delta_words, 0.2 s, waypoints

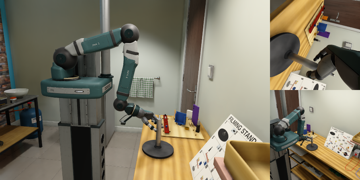R 132 382 824, 65 49 -58, 66 1 75, 27, tips 15 17 124, 15 76 126, 7 43 74. Base. Camera 511, 0 21 98, 100 -2 0

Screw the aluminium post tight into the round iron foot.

R left 5 up 12 away 4 tipaway 0 open 1t500500500i500500500m500501500 B500500500
